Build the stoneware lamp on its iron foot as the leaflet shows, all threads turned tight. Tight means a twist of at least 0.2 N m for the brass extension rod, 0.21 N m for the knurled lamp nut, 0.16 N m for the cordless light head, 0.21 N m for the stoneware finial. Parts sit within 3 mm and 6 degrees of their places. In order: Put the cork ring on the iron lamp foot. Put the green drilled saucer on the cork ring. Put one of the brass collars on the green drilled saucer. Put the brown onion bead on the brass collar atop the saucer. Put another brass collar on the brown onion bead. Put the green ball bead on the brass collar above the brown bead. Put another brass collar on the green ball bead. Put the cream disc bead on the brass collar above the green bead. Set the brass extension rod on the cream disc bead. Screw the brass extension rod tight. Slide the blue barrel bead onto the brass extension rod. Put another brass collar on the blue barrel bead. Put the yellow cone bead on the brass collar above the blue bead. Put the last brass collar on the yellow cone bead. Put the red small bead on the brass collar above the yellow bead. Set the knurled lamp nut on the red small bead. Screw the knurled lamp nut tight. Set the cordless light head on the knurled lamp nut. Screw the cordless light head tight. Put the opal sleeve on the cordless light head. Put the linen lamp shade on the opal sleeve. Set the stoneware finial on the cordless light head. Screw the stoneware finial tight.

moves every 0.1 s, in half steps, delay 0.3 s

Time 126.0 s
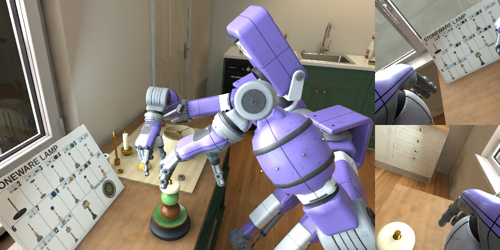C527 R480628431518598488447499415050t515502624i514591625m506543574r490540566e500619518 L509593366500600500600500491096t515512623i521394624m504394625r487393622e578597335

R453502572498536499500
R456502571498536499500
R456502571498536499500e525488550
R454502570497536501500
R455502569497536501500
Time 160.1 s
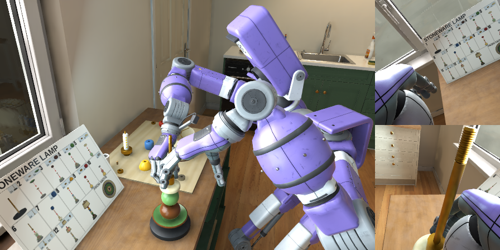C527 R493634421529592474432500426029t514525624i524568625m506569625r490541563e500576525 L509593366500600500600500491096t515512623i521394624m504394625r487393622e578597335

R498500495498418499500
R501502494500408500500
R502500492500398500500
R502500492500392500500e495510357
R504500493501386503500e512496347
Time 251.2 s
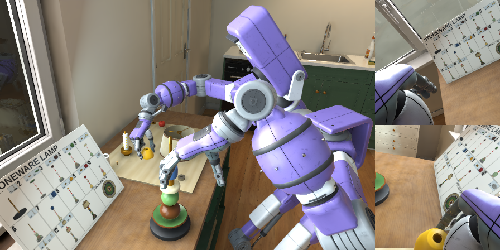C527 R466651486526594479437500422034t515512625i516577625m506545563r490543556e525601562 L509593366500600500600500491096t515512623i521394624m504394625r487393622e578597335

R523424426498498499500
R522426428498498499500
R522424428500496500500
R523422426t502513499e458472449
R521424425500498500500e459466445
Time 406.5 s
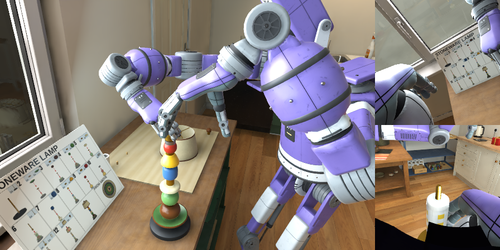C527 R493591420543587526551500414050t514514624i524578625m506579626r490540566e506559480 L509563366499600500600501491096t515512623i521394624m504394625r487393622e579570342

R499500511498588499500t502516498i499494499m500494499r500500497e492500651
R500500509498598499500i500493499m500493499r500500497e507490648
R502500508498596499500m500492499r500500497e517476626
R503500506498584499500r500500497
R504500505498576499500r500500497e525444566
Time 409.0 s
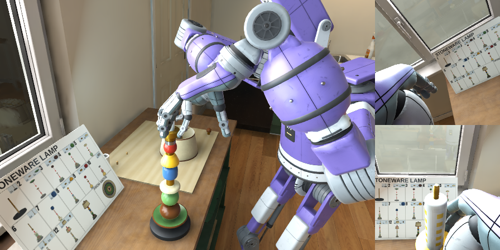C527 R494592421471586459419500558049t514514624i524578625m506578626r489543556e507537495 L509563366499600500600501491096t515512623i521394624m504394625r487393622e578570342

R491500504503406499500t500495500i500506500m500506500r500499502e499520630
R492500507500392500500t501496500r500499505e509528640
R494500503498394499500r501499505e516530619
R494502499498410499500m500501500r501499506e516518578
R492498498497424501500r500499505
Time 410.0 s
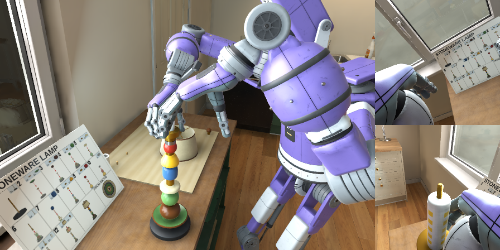C527 R493592421530587461421500439062t514508624i524585625m506586626r490540565e509544529 L509563366499600500600501491096t515512623i521394624m504394625r487393622e579570342

R497500494500424500500
R499500493500410500500
R500500491500400500500
R501500489500406500500
R503502490500412500500
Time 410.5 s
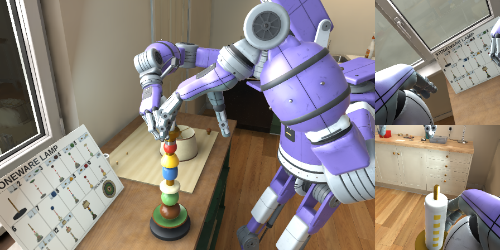C527 R493592420548587488475501403062t514508624i524585625m506586626r490540566e504559520 L509563366499600500600501491096t515512623i521394624m504394625r487393622e578570342

R503500495501436503500
R503498499501470503500
hold
hold
R498500499502500501500
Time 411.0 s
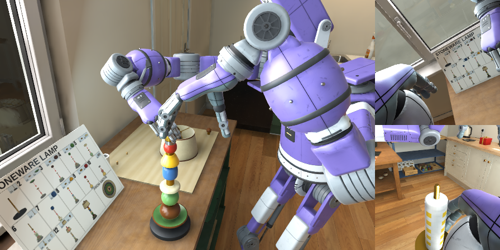C527 R493591419545587522547499412062t514508624i524585625m506586626r490540566e504561485 L509563366500600500600500491096t515512623i521394624m504394625r487393622e578570342

hold
hold
Rt501506500i500495500m500495500
hold
Ri500495500m500495500
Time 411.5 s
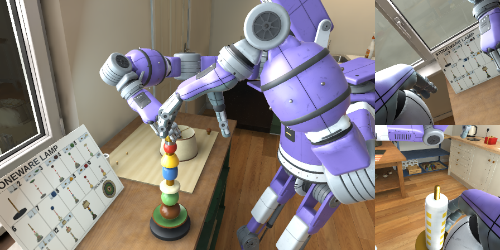C527 R493591420544587524548500412062t514508624i524585625m506586626r490540566e505560482 L509563366499600500600501491096t515512623i521394624m504394625r487393622e578570342

Rt500504500i500495500m500495500
Rt500504500i500495500m500495500
Rt500499500i500495500m500498500
Rt500506500i499498500m500497499
Rt501514498i499495499m500494498r500500497
Rt501521497i499492499m500491498
Rt501519497r500500497
Rt501519497i499490499m500490498r500500497
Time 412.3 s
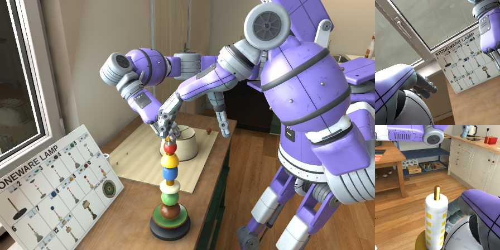C527 R493591420544587524548500412050t515513624i524577626m506578626r490540566e505560482 L509563366499600500600501491096t515512623i521394624m504394625r487393622e578570342

hold
Rt501519497r500500497
hold
R499502502500518500500r500501497e492498539
R498502503500552500500
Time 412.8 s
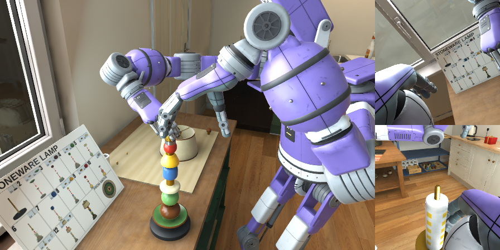C527 R493591420544587524548500412047t515515624i524577626m506578625r490540560e505560482 L509563366499600500600501491096t515512623i521394624m504394625r487393622e578570342

R498502508500576500500
R500502509498592499500r500501499e497502649
R501502507498592499500e510486634
R502502505498560499500
Rr500501499
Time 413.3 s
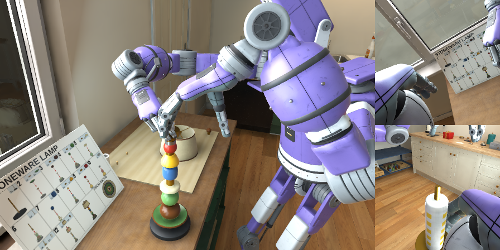C527 R493592420549587504508501400047t515515624i524577626m506577625r490541557e502561500 L509563366499600500600501491096t515512623i521394624m504394625r487393622e579570342

R501502498
hold
hold
hold
R501504503500536500500
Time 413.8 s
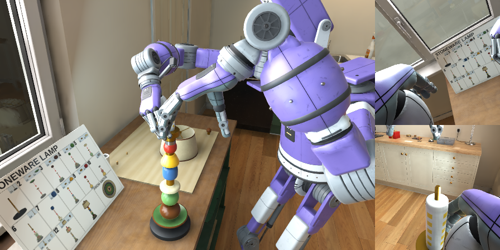C527 R493591420548587486473500404047t514515624i524577626m506578626r490543556e504559518 L509563366500600500600500491096t515512623i521394624m504394625r487393622e579570342

R502504505500566500500t504520496
R503502504497548501500
R502502501498518499500
hold
hold
Rt506519497
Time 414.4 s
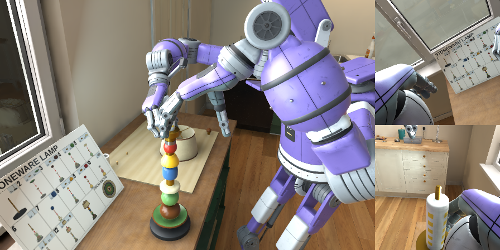C527 R493591421541587473446499416047t513516624i524577626m507578626r490543556e506555526 L509563366499600500600501491096t515512623i521394624m504394625r487393622e579570342

hold
R498502499500506500500
R500502500500524500500t507519497i498490498
R502502501500538500500e511464517
R502502501499528502500
hold
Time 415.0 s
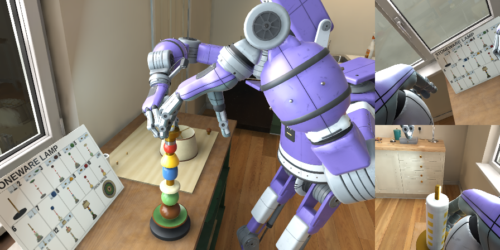C527 R493591420542586472444500417047t513516624i524577626m507578626r490543556e506555527 L509563366499600500600501491096t515512623i521394624m504394625r487393622e578570342

R498502499500504500500t508520497m499490497
hold
hold
Rt504510499i499495499m500495499
R498500499t499500500i500500501m501500500
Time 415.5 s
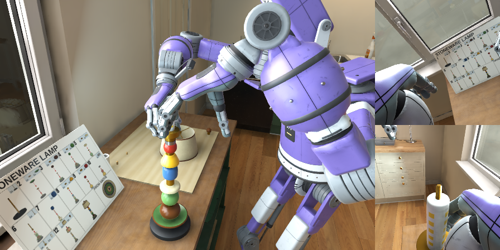C527 R493592420535586464430499429047t513515624i524576626m506578625r490543556e508550529 L509563366499600500600501491096t515512623i521394624m504394625r487393622e578570342

Rt500499500i500501500m500501500
Rt500499500i500502500m500502500
R500500500t500499500i500502499m500502500
Rt500498500i500503500m500503500
Rt501495500i500506500m500505500r500499504
Rt501496500r500499505
Rt501499500r500499505
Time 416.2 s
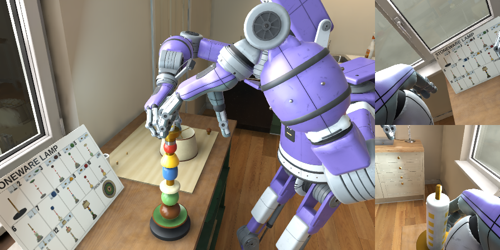C527 R493592420535587464429499429052t513512624i524579625m507580625r490543556e508550529 L509563366499600500600501491096t515512623i521394624m504394625r487393622e578570342

Ri499501500r500499505
Rt501501500r500499505
Rr500499504
R494484506
R485458515
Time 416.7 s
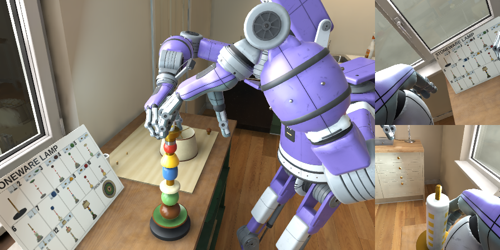C527 R493592420535587464429499429060t514509624i524584626m507585625r490541563e508550529 L509563366499600500600501491096t515512623i521394624m504394625r487393622e578570342

R468450533502504501500
R449464554503508499500
R441500565504516500500
R440538567506526501500e517508539
R442562566507532499500e516510534
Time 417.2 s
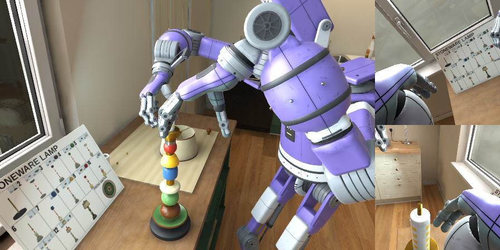C527 R488584425534587464428500431060t515509624i523584626m507585625r490540566e509548532 L509563366499600500600501491096t515512623i521394624m504394625r487393622e578570342

R444566563508534502500
R444568563508534502500
R443566565508534502500
R443566565509534500500
R443568565509534500500
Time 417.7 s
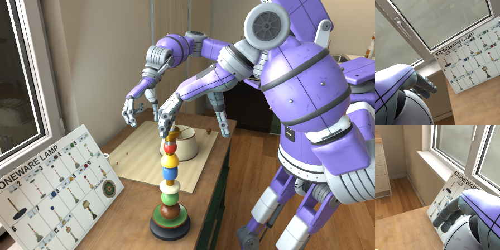C527 R471596444523589462412503453060t515509624i523584626m507585625r490540566e513551542 L509563366499600500600501491096t515512623i521394624m504394625r487393622e578570342

R442566564508534502500e503516506
R442568564508534502500e501514503
R441568565508534502500e497518498
R444568563508534502500
R444564563508534502500
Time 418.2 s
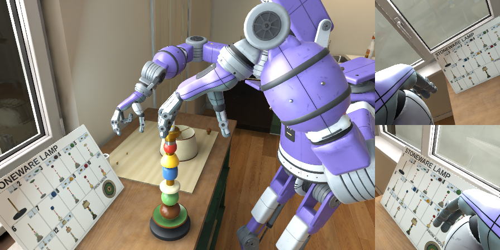C527 R455614461511592463401505484060t515509624i523584626m507585625r490540566e515557546 L509563366499600500600501491096t515512623i521394624m504394625r487393622e579570342

R442568564509534500500
R442568564509534500500
R443566562508534502500e484526471
R443568562510534503500e484528463
R441568561510534503500e481534455
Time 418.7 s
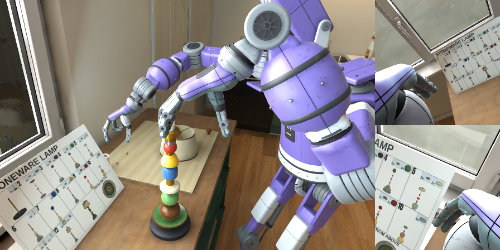C527 R438633479499595468401504516060t515509624i523584626m507585625r490540566e513563544 L509563366499600500600501491096t515512623i521394624m504394625r487393622e578570342

R448562556508532502500e481536453
R459548546506526501500
R473528528503516502500
R487514511
hold
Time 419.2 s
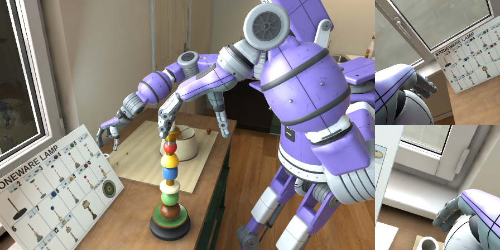C527 R423651496490597477411501545060t515509624i523584626m507585625r490540566e509572533 L509563366500600500600500491096t515512623i521394624m504394625r487393622e578570342

hold
hold
R497518489t500505501i500496500m500495500
R492536482500502500500
R493548484t500504500i500496500
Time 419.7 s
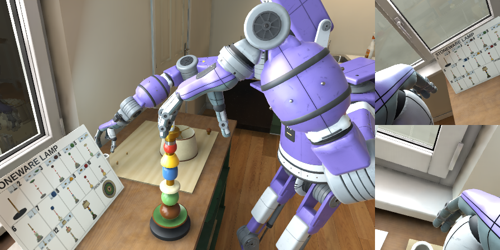C527 R420654499488597479413500549060t515509624i523584626m507585625r490540566e508575529 L509563366499600500600501491096t515512623i521394624m504394625r487393622e578570342

R495548493t500504500
R498540499t500500499
R500530500502500501500t500499500
R502516501
hold
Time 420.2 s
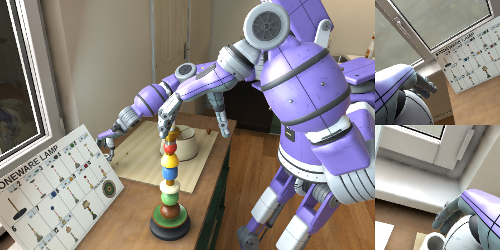C527 R419664496488597479413500550050t515515625i523580626m507580625r490540566e507582522 L509563366500600500600500491096t515512623i521394624m504394625r487393622e578570342

R500500500
hold
Rt500503500i500497500m500497500
Rt500505500i500495500m500495500
Rt500505500i500495500m500495500
Rt500505500i500495500m500495500
Rt500504500i500494500m500495500
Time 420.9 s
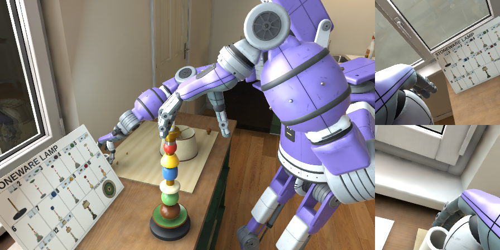C527 R419667496488597479413500550048t515515624i523578626m507578625r490540566e507585520 L509563366499600500600501491096t515512623i521394624m504394625r487393622e578570342

Rt500504500i500494500m500495500
Rt500504500i500494500m500495500
Rt500500499i500499500m500499500
Rt500505499i500498499m500498499
Rt501510498i500496498m500496498r500500497
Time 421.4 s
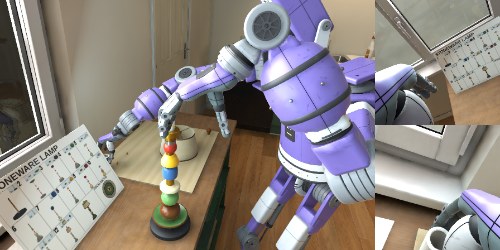C527 R419667496488597479413500550034t515521625i523570626m507571626r490540566e507585520 L509563366499600500600501491096t515512623i521394624m504394625r487393622e578570342

Rt501513498i500494499m500495498
Rr500500497
Rm499495499r500500497
hold
Rr500500497
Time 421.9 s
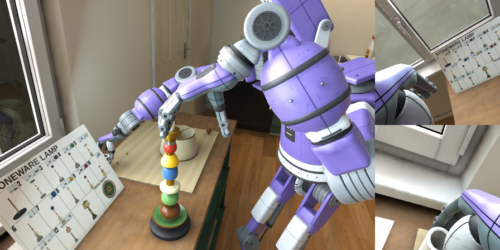C527 R419667496488597479413500550032t515522624i524569625m507570625r490540563e507585520 L509563366499600500600501491096t515512623i521394624m504394625r487393622e578570342

R500494500
R500466500i499494498m500494498r500501497
R501434498e496452532
R506408494500498500500e499436543
R513400489501496498500r500501498e504436546
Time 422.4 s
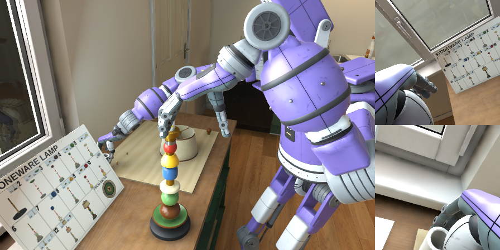C527 R419666496488597479413500550032t515523624i524569626m506570625r490541559e507584520 L509563366500600500600500491096t515512623i521394624m504394625r487393622e578570342

R522396480499494497500e510440544
R532398472498490499500e512444544
R539406462500488500500e513450535
R546416455501486498500e512458527
R550416448499482497500e511460522
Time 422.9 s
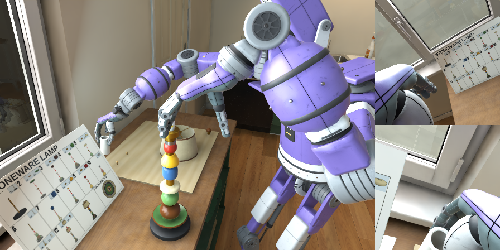C527 R423640492488597479412500547032t515522624i524568625m506570625r490542556e508569531 L509563366499600500600501491096t515512623i521394624m504394625r487393622e578570342

R557426447499482497500e512464520
R558426445500482500500e510466515
R556426444501482498500e506470506
R557428443499482497500e504468500
R557428443499482497500
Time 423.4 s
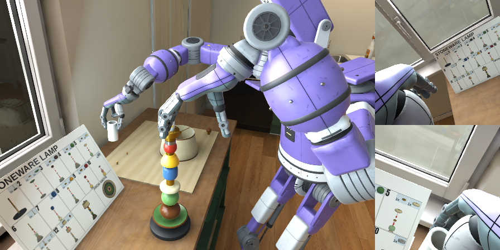C527 R437618479491597477406499534032t515522624i524568625m506570625r490542556e511557539 L509563366500600500600500491096t515512623i521394624m504394625r487393622e578570342

R559428444501482498500
R559428444500480500500
R556426444498480499500
R557424443499482497500e501460482
R556428444501482498500e500456475
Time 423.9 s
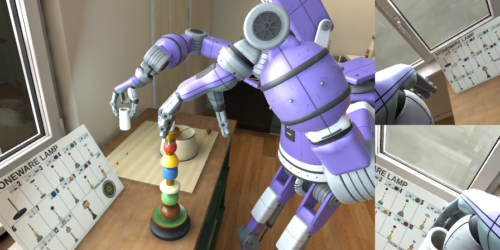C527 R453598464495597477402499518032t515522624i524568625m506570625r490542556e513549540 L509563366500600500600500491096t515512623i521394624m504394625r487393622e578570342

R556428444500482500500e499460472
R557426443500482500500e499460472
R558428445501482498500e501462466
R556424444500482500500e503458465
R556428444498482499500e504460463
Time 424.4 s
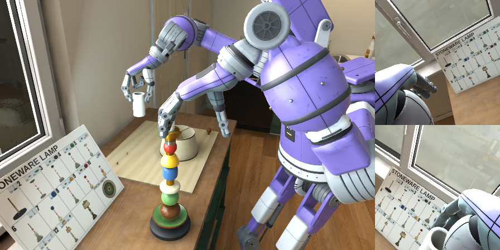C527 R469577449500597476400500500032t515522624i524568625m506570625r490542556e513538535 L509563366500600500600500491096t515512623i521394624m504394625r487393622e579570342

R559428444498482499500e508456461
R555430446500482500500e507462458
R546440455500486500500e507468463
R535456467501490498500
R519474483500494500500
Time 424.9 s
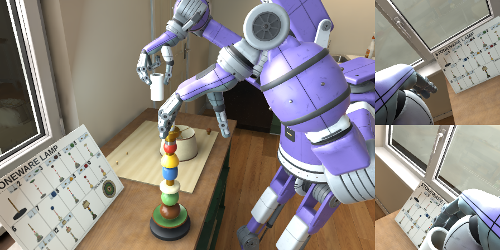C527 R485557434504597476401500483032t515522624i524568625m506570625r490542556e514527525 L509563366500600500600500491096t515512623i521394624m504394625r487393622e579570342

hold
hold
hold
R505502478
R512506458503500499500
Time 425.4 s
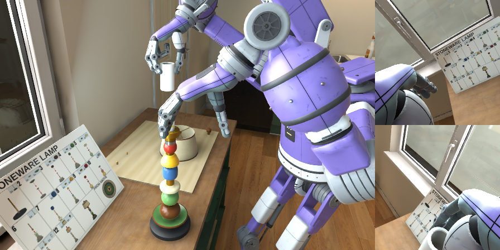C527 R491549428505597477403500477032t515522624i524568625m506570625r490542556e516522518 L509563366500600500600500491096t515512623i521394624m504394625r487393622e578570342

R511520463504500500500
R506532476
R504532489
R501526498
R500524500
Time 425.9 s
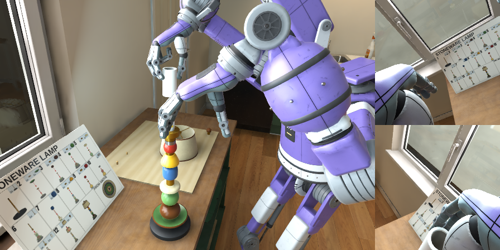C527 R493552421505598479403500477032t515522624i524568625m506570625r490542556e515521512 L509563366499600500600501491096t515512623i521394624m504394625r487393622e578570342

R500528500
R500546500e494512503
R500564500e491518504
R500566500
R500560500
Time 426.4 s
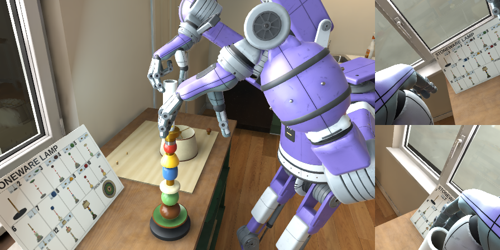C527 R493561420505598479403500477032t515522624i524568625m506570625r490542556e513524512 L509563366499600500600501491096t515512623i521394624m504394625r487393622e578570342

R500540500
R500530500
R500512500
hold
hold
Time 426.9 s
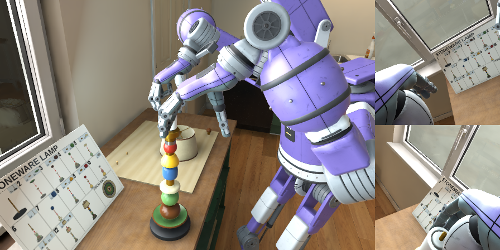C527 R493576420505598479403500477032t515522624i524568625m506570625r490542556e510530512 L509563366499600500600501491096t515512623i521394624m504394625r487393622e578570342

Rt500509498i499496499m501496499r500501500
Rt500503500i499499500m500499500r500501500
Rt500499500i500501500m500501500r500499500
Rt500499500i500501500r500499500
Rt500498500i500502500m500502500
Rt500498500i500502500m500503500
Rt500495500i500506500m500506500r500500502
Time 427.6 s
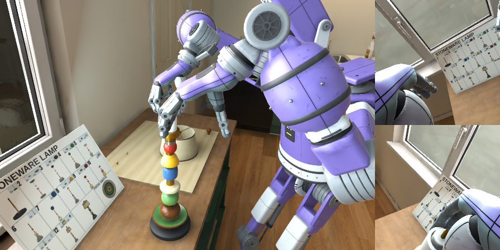C527 R493577420505598479403500477034t515521625i524569625m506571625r490542556e510531512 L509563366499600500600501491096t515512623i521394624m504394625r487393622e578570342

Rt500496500i500506500r500499505
Rr500499505
Rr500499506
Rr500499505
Rr500499504
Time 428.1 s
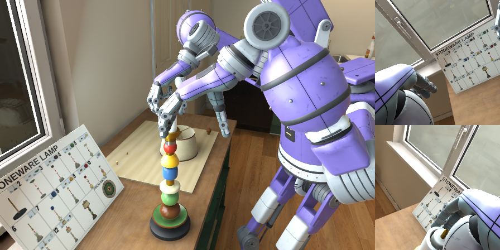C527 R493577420505598479403500477045t515516625i524576625m506577625r490541559e510531512 L509563366499600500600501491096t515512623i521394624m504394625r487393622e578570342

R500496500
R500482500r500500501
R500462500
R500446500502500501500
R500440500e515470494
